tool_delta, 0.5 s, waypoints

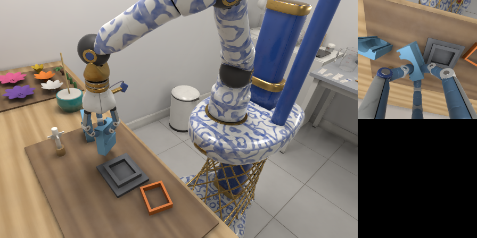R -194 459 550, -5 100 4, 39 5 -92, 20, tips 0 -18 146, 14 8 145, -17 10 146. Base. Camera 602, 5 59 81, 100 -9 0

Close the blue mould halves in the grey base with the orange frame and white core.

R537555476501493425485t500521488i476486483m525485483
